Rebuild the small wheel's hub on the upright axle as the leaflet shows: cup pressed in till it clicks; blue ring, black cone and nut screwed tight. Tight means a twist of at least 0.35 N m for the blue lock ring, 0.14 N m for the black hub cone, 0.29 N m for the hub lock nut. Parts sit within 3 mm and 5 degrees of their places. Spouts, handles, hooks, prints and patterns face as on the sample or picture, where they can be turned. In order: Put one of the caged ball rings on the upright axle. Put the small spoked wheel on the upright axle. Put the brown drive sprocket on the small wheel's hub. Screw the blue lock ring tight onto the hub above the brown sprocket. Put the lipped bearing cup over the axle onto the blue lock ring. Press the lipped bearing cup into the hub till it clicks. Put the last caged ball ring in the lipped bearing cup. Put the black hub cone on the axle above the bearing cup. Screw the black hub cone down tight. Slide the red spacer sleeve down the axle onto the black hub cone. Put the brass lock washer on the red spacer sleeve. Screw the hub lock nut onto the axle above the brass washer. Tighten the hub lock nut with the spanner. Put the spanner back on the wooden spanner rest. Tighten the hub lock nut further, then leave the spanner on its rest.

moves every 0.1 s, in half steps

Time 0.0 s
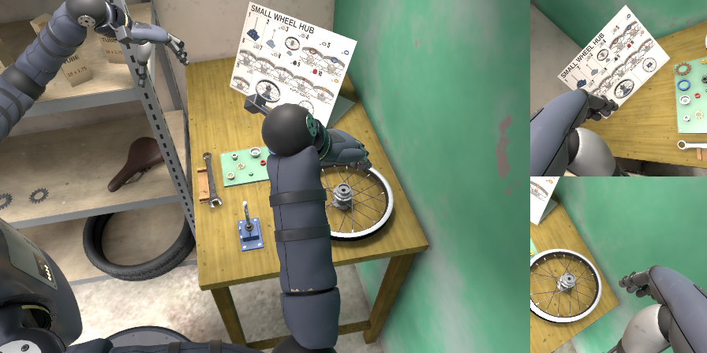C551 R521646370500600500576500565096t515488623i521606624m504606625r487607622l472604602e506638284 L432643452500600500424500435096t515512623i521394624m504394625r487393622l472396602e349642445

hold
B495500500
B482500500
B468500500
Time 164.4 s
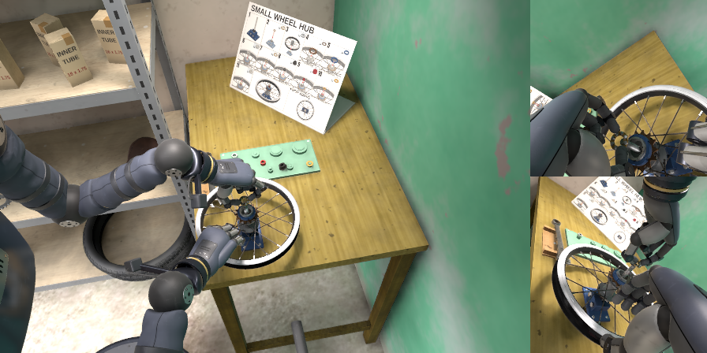C551 R465696360512594532535466587040t515520624i521575625m504574626r488575622l473577609e442672245 L478689388506600504406507466010t518471607i518437608m507455563r490457556l478459551e381680382

L500506498515500501500
L500512498508500500500
L500514500504500501500
L500510500
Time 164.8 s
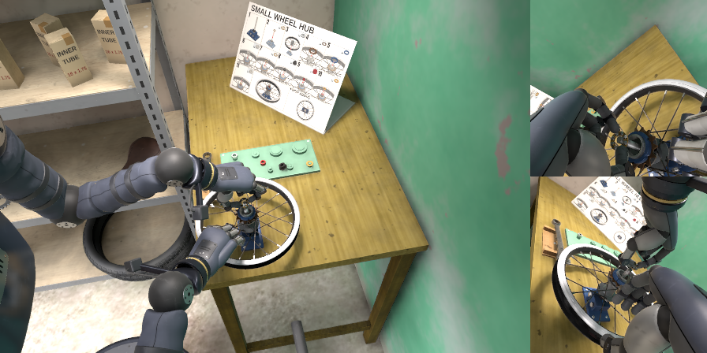C551 R465696360512594532535466587040t515520624i521575625m504574626r488575622l473577609e442672245 L478691388506599511406509467010t518471607i518437608m507455563r490457556l478459551e380680382

hold
hold
hold
L500516500
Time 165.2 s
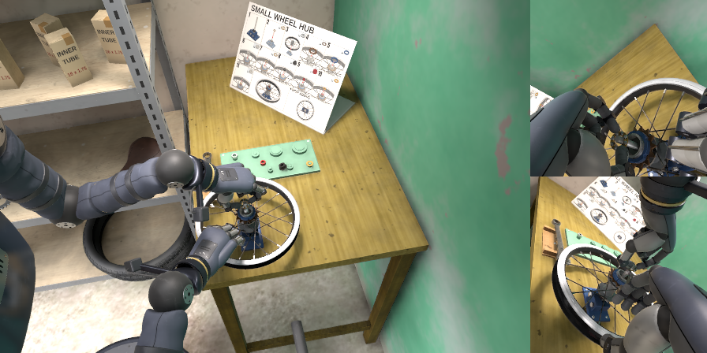C551 R465696360512594532535466587040t515520624i521575625m504574626r488575622l473577609e442672245 L478692388506599512406509467010t518471607i518437608m507455563r490457556l478459551e380680382

L500532500
L498530500
L498520500
hold
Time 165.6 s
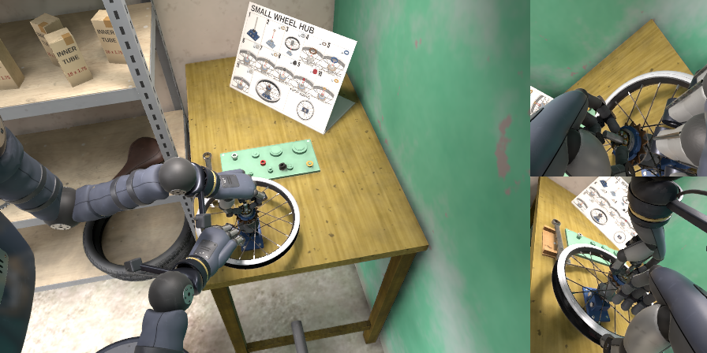C551 R465696360512594532535466587040t515520624i521575625m504574626r488575622l473577609e442672245 L478697388506599512406509467010t518471607i518437608m507455562r490457556l478459551e378680381

L500504500t499494496i501509497
hold
hold
L500500500
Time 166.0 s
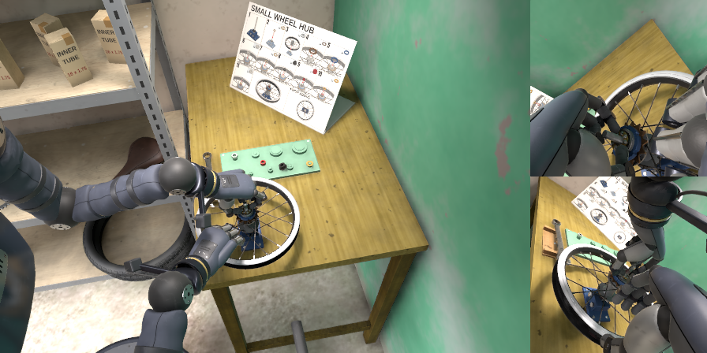C551 R465696360512594532535466587040t515520624i521575625m504574626r488575622l473577609e442672245 L478697388506599512406509467009t518470606i518437609m507455562r490457556l478459551e378680381

hold
hold
hold
Lt499495498i501508496
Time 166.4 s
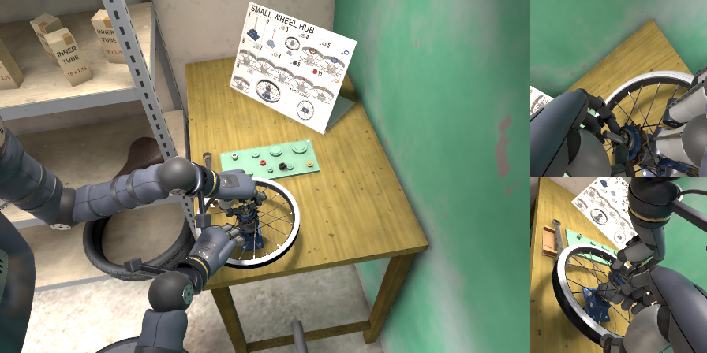C551 R465696360512594532535466587040t515520624i521575625m504574626r488575622l473577609e442672245 L478697388506599511406509467009t518470606i518437609m507455562r490457556l478459551e378680381

L500502500t499498499i500503499
Lt500501500i500499500
Lt500502500i500498500
Lt500504501i500497500
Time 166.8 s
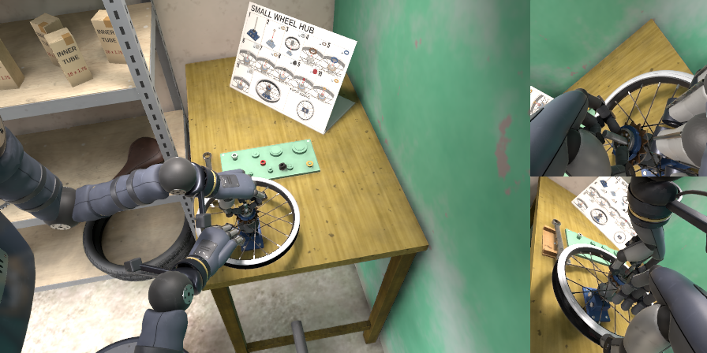C551 R465696360512594532535466587040t515520624i521575625m504574626r488575622l473577609e442672245 L478697388506599512406509467011t518472607i518436609m507455563r490457556l478459551e377680381

L500502498t500503500i500496500
hold
hold
hold
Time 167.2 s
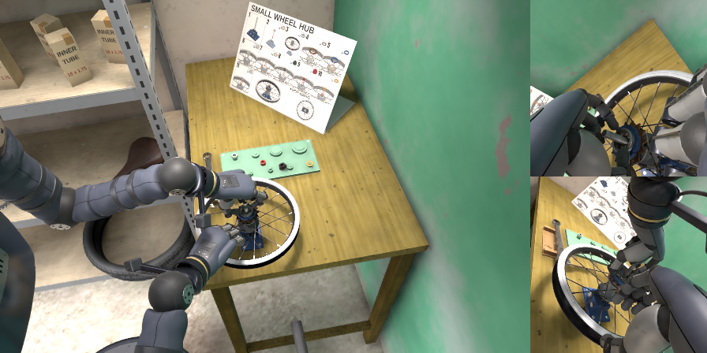C551 R465696360512594532535466587040t515520624i521575625m504574626r488575622l473577609e442672245 L478697388506599511406509467015t518474607i518432609m507455563r490457556l478459551e377680381

hold
L500500500
L496492519500496500500
L490482545500492498500
L498484554498484499500t499500500i499499499m500501504r500502504l500500502
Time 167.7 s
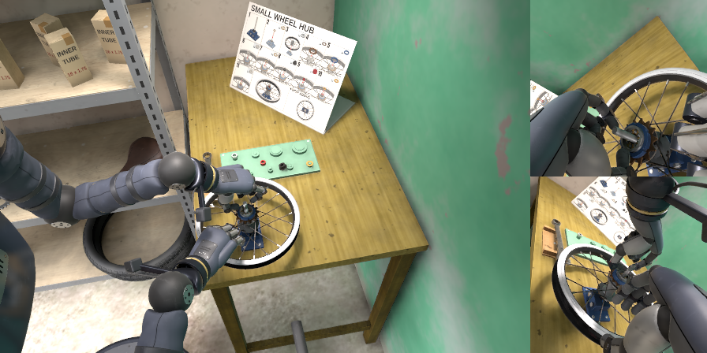C551 R465696360512594532535466587040t515520624i521575625m504574626r488575622l473577609e442672245 L477696393506599511407510464015t518474607i518432609m507455563r490457556l478459551e377679383

L509494549498472499500i499500499m500502507r500501503l500501503
L518502543497464497500m500502507r500502507l501503504
L523508536497464497500m500500506r500500504l501502505
L524508533497464497500m500499504r500500504l500500503e537500491
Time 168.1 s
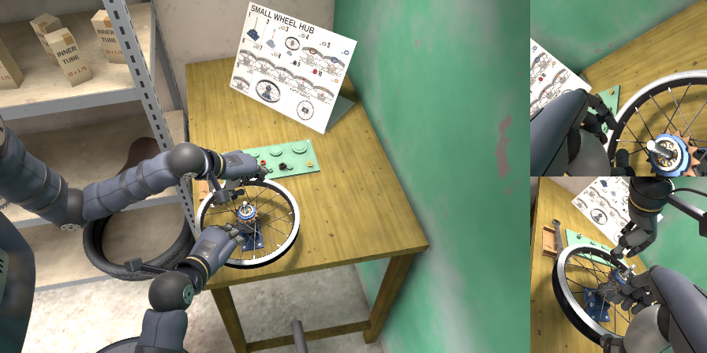C551 R465696360512594532535466587040t515520624i521575625m504574626r488575622l473577609e442672245 L480696402505599510419510443014t518474606i517432608m507457571r490459562l479461556e383680379

L522508534497464497500m500499503r500500502l500500503e535496508
L521510536497464497500r500500502e536496504
L521510536495464497500i500501499e538494504
L522508534495464497500r500501501l500500501e538492512
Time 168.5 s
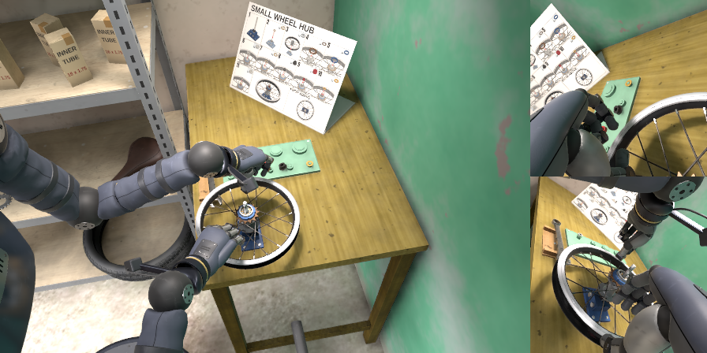C551 R465696360512594532535466587040t515520624i521575625m504574626r488575622l473577609e442672245 L485698410505600508438509422015t518474607i517432608m507456574r490459565l478461559e391679380

L522506534497464497500r500501501e541492507
L522508534497464497500e544492494
L522510534497466497500e543490500
L522510534497466497500l501500500e542486513
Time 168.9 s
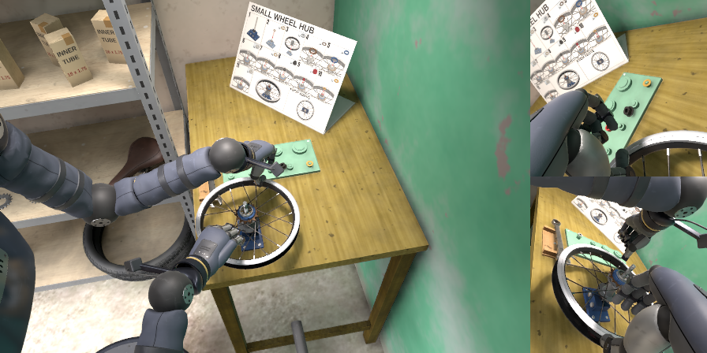C551 R465696360512594532535466587040t515520624i521575625m504574626r488575622l473577609e442672245 L490700417506600506461508408015t518474607i517433607m507456574r490460566l478461559e401677381

L521510536497464497500e544482512
L521512536495464497500e545480510
L522514534495464497500e544478514
L522516534497464497500e548478512
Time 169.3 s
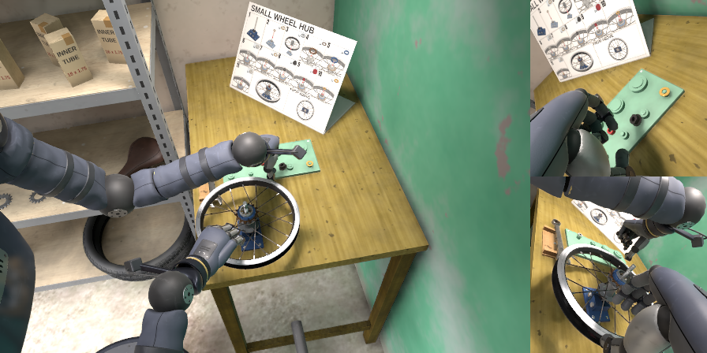C551 R465696360512594532535466587040t515520624i521575625m504574626r488575622l473577609e442672245 L495703425507600505488505401014t518474606i517433607m507456574r490460566l479461559e411673384

L522518534497466497500
L520520532497468497500
L517524529497472497500
L510528524498480499500
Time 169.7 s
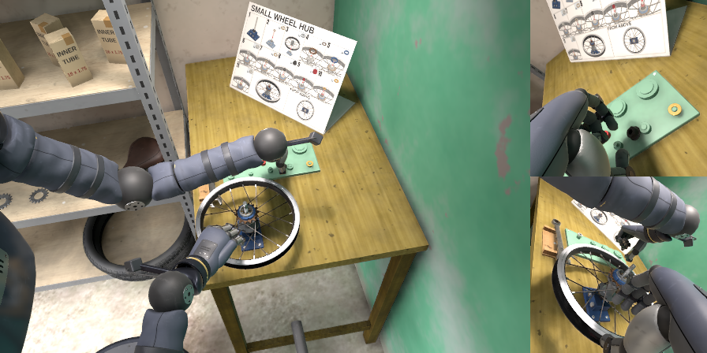C551 R465696360512594532535466587040t515520624i521575625m504574626r488575622l473577609e442672245 L500708433508600504513503401014t518474606i517433607m507456574r490460566l479461559e421668384

L502532516
L500522508500498500500
hold
hold
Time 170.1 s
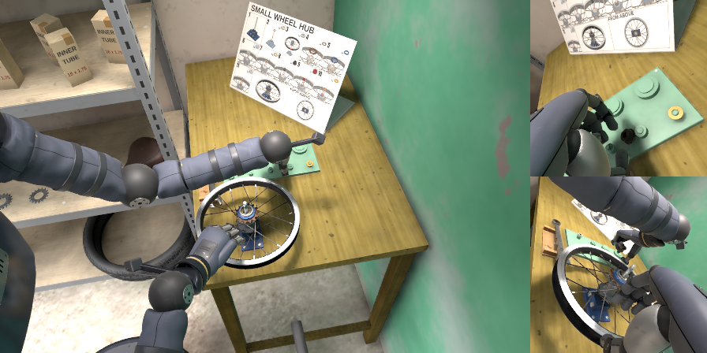C551 R465696360512594532535466587040t515520624i521575625m504574626r488575622l473577609e442672245 L500712435508600504517502402014t518474606i517433607m507456574r490460566l479461559e423667384

hold
L499502502500492500500e504492509
L499506504500482500500e512486516
R500500500 L499506506500478500500
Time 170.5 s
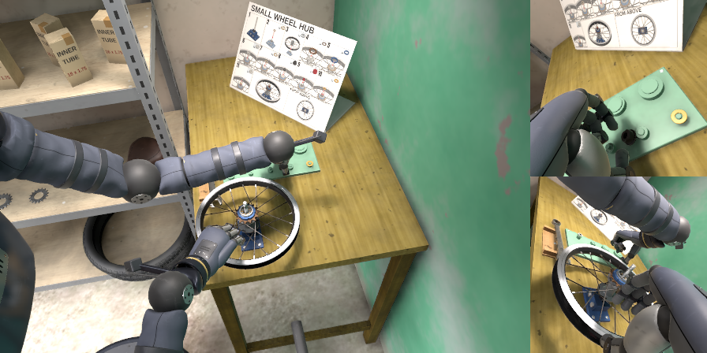C551 R465696360512594532535466587040t515520624i521575625m504574626r488575622l473577609e442672245 L500713436508600505526502403014t518474606i517433607m507456574r490460566l479461559e424665386

L499508506500476500500
L499506506500476500500
L499506504500476500500
L499506506500478500500
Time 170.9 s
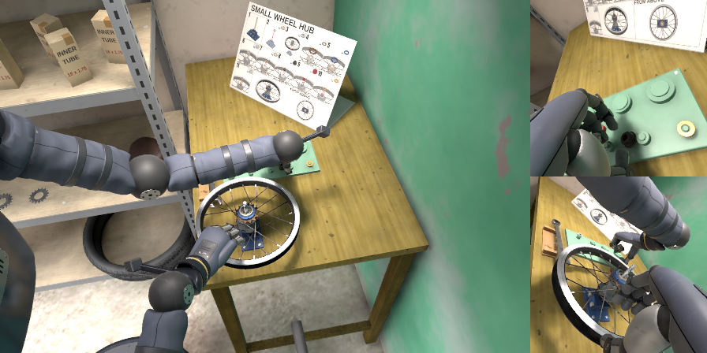C551 R465695360512594532535466587040t515520624i521575625m504574626r488575622l473577609e442672245 L500715437507600506543502410014t518474606i517433607m507456574r490460566l479461559e430661385

L497508507500478500500
L497510507500478500500
L499514504500480500500
L500522502500488500500
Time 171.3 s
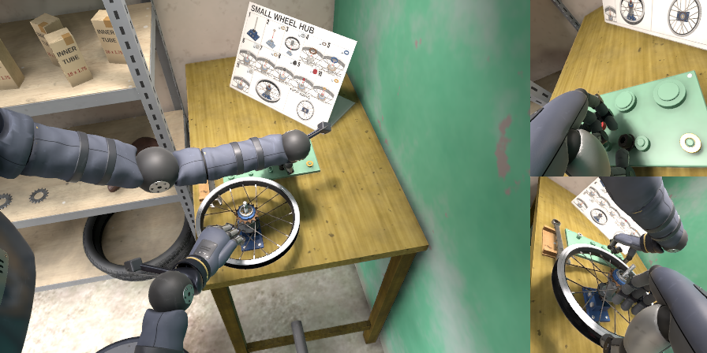C551 R465695360512594532535466587040t515520624i521575625m504574626r488575622l473577609e442672245 L499717438506600507556502417014t518474606i517433607m507456574r490460566l479461559e436656386

L500526500500494500500
L500518500
hold
hold
hold
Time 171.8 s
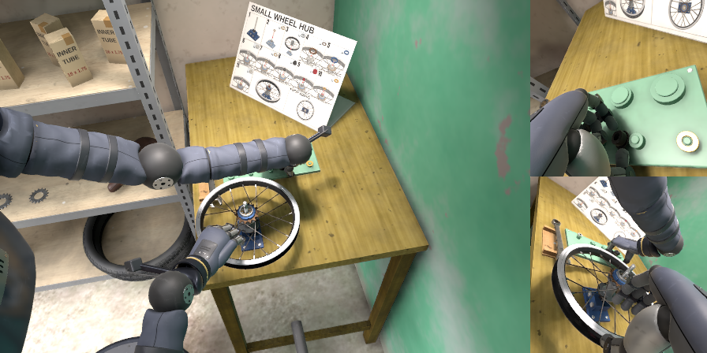C551 R465696360512594532535466587040t515520624i521575625m504574626r488575622l473577609e442672245 L499721438506600507558502418014t518474606i517433607m507456574r490460566l479461559e438653386

L500500502
hold
hold
hold
Lt500495500i501505500
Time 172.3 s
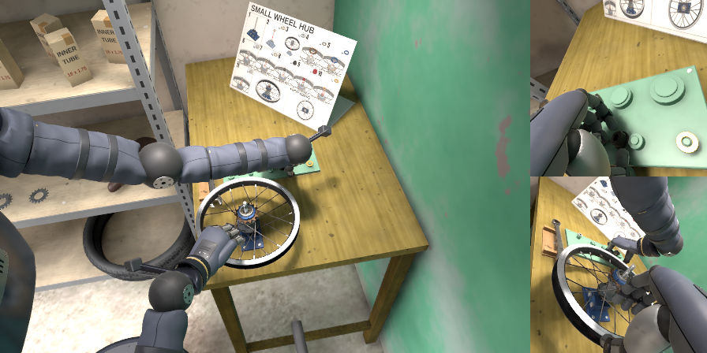C551 R465696360512594532535466587040t515520624i521575625m504574626r488575622l473577609e442672245 L500721439506600507557502418014t518474607i517433607m507456574r490460566l479461559e438653386

hold
Li501505500
Lt500498500i500505500
Lt500501499i500502499
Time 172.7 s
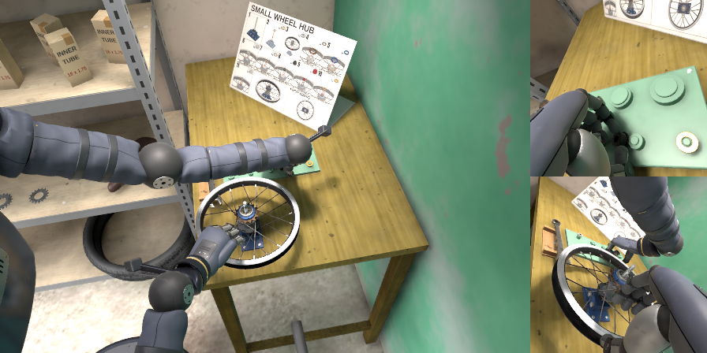C551 R465695360512594532535466587040t515520624i521575625m504574626r488575622l473577609e442672245 L500721439506600507557502418008t517470607i518438608m507456574r490460566l479461559e438653386

Lt501496497i501505497m500500498r500500498l500500498
L500500500t501491495i502507496m500500497r500500497
Li502507496m500500497r500500497l501500497
Lt500493498i500506498m500500497r500500497
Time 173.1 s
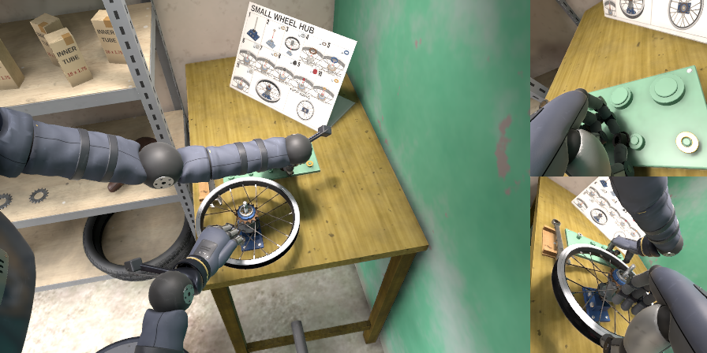C551 R465696360512594532535466587040t515520624i521575625m504574626r488575622l473577609e442672245 L500721439506600507557502418005t518469606i519440606m507456571r490460563l479461557e438653386

Lt500496498i500505499m500500497r500500497l501499497
Lt500496498m500500497r500500497
Lm500500497r500500497l500500498
Lm500500497r500499497l500500498
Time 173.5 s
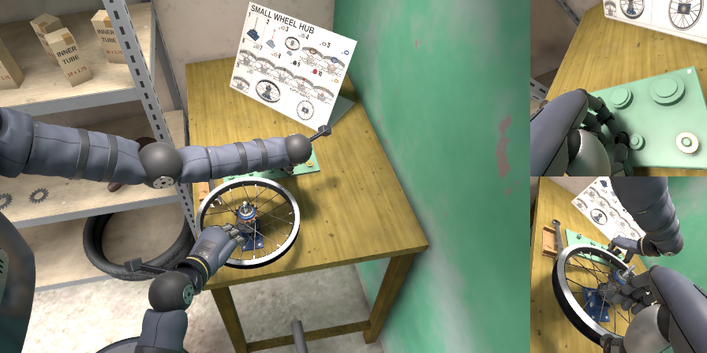C551 R465695360512594532535466587040t515520624i521575625m504574626r488575622l473577609e442672245 L500720439506600507557502418005t518468606i518440607m507456567r490460559l479460554e438653386

L499486494500502500500t500497498i500504498m500500497l500500498
L494460485500504500500m500500497l500499498
L486442466500510500500m500499498r499499498
L475436444500516500500i501505498l500499499
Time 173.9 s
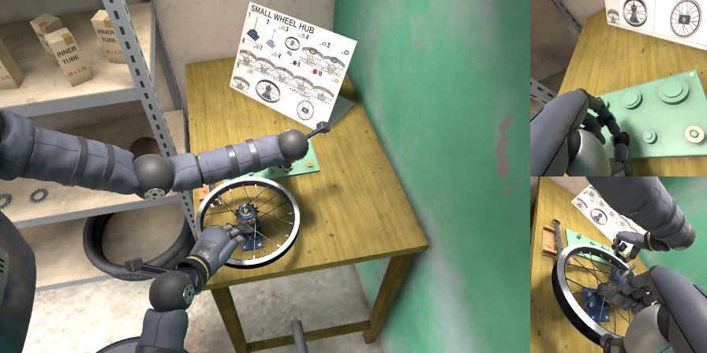C551 R465696360512594532535466587040t515520624i521575625m504574626r488575622l473577609e442672245 L498711433506600506553502415005t518468607i518440607m507456563r490458557l479459551e433659384

L467438428500520500500t500495497i501507497m500499499r500499499l500499499
L465438420500522502500t500494497r500498499
L466440415500524502500t501493496i502508496l500499500e450536479
L464444414500524500500t501491495i502509495e453530482
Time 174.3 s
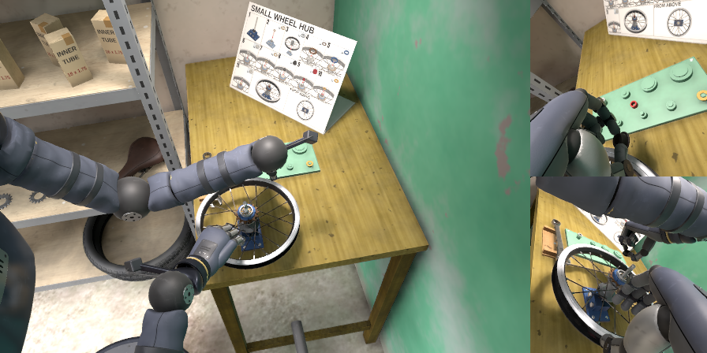C551 R465695360512594532535466587040t515520624i521575625m504574626r488575622l473577609e442672245 L490698416508600506537503407005t518468607i519440607m507455563r490457556l478458551e420670378

L463448412500524500500i502510495e459528473
L462452408499526502500t500490494i501511495e467528438
L462456408499526502500t500489494e471524412
L466462415500522502500e474518414
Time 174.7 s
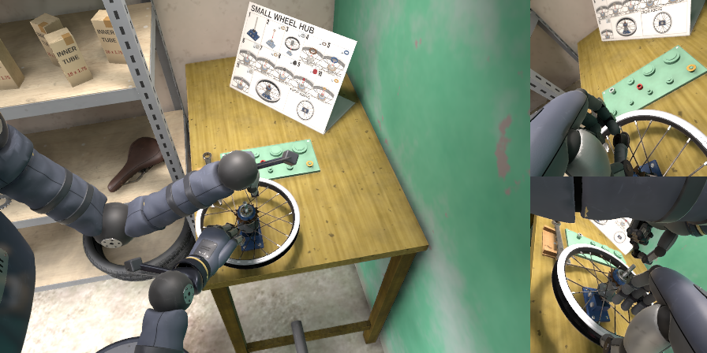C551 R465695360512594532535466587040t515520624i521575625m504574626r488575622l473577609e442672245 L482687396508600504519502402005t518468607i518440607m507455563r490457556l478458551e412676366

L472474431500520502500e476512434
L479492454500514502500
L488502474500508500500
L497504488
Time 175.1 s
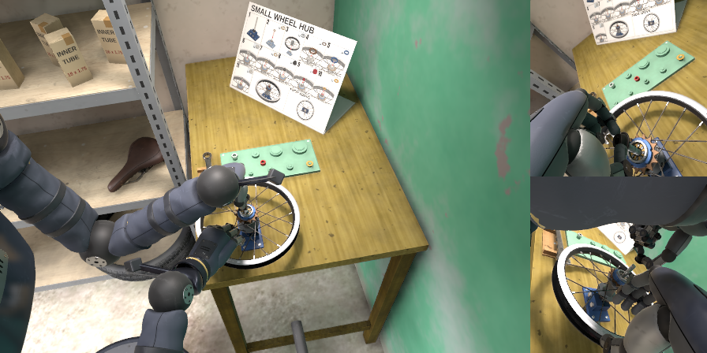C551 R465695360512594532535466587040t515520624i521575625m504574626r488575622l473577609e442672245 L478685387508600504510503401005t517468607i518440607m507455563r490457556l478458551e407678357

hold
hold
hold
L500500500502500508500e509496488
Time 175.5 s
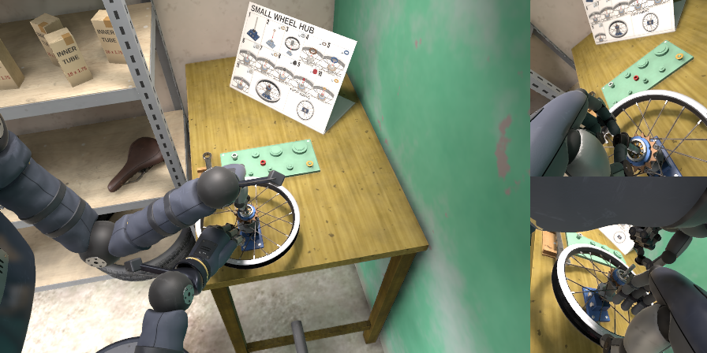C551 R465695360512594532535466587040t515520624i521575625m504574626r488575622l473577609e442672245 L478685387507600504510503401005t517468607i518440607m507455563r490457556l478458551e407678356

L500500500504500516500e517492476
L501500498504500516500e519490475
L502500500505500511500
hold
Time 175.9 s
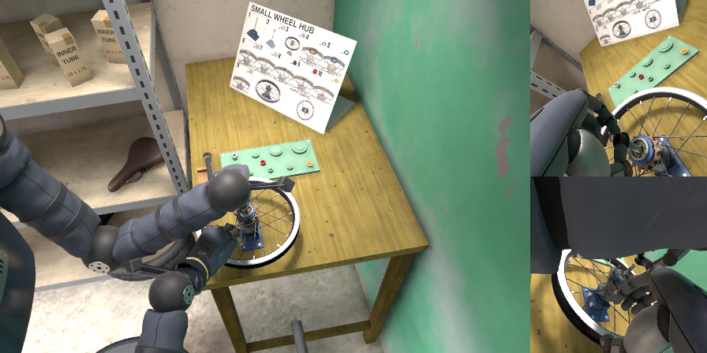C551 R465695360512594532535466587040t515520624i521575625m504574626r488575622l473577609e442672245 L478686387497600507510507401005t517468607i518440607m507455563r490457556l478458551e410677352

hold
L498500500
hold
hold
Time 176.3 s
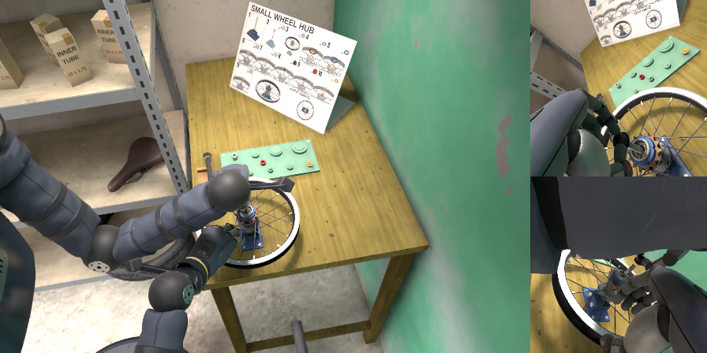C551 R465696360512594532535466587040t515520624i521575625m504574626r488575622l473577609e442672245 L478686387498600507510507401005t517468607i518440607m507455563r490457556l478458551e410677353

L500498500502510501500
L500498500503520505500e490506521
L500496500506528509500e486508538
L500496500509532510500e484506547
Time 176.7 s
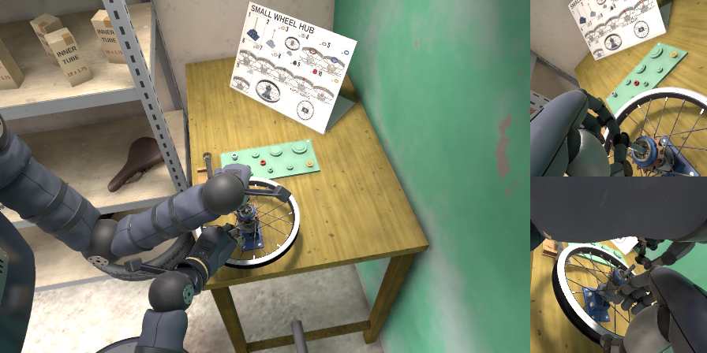C551 R465696360512594532535466587040t515520624i521575625m504574626r488575622l473577609e442672245 L478685387494599511493511401005t517468607i518440607m507455563r490457556l478458551e408678357

L500496500509534510500
L502496500507536511500
L500496498507536511500
L500496500509534510500
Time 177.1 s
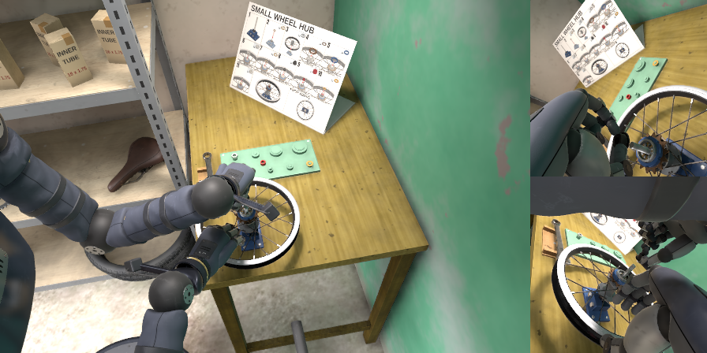C551 R465695360512594532535466587040t515520624i521575625m504574626r488575622l473577609e442672245 L477684387490598520465515407005t517468607i518440607m507455563r490457556l478458551e404679364

L500496500509534510500
L500496500508534508500e482502537
L500496500508532508500e485498549
L500498500506528507500
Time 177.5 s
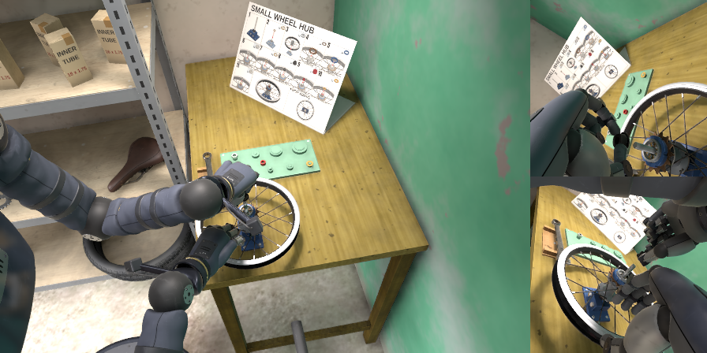C551 R465695360512594532535466587040t515520624i521575625m504574626r488575622l473577609e442672245 L478683388489595529442517420005t517468607i518440607m507455563r490457556l478458551e400679372

L500506500503520505500
L498512500503512503500
hold
L500502500
